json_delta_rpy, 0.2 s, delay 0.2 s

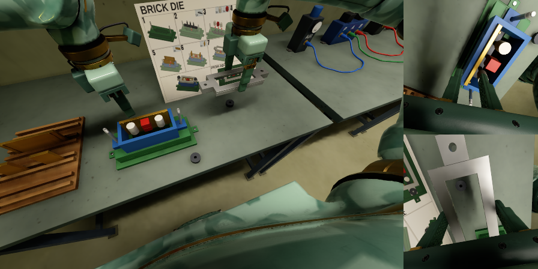R 481 -241 146, 0 0 -100, -100 0 0, 80. L 475 71 142, 0 -1 -100, -97 -25 0, 30. Base. Camera 180 -25 398, 50 -18 -85, -35 -94 0

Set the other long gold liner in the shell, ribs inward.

{"right": {"grip": 0.64}, "left": {"position": {"x": 8.4, "y": 40.9, "z": -3.2}, "rotation": {"roll": 0.1, "pitch": 0.4, "yaw": 21.5}}}
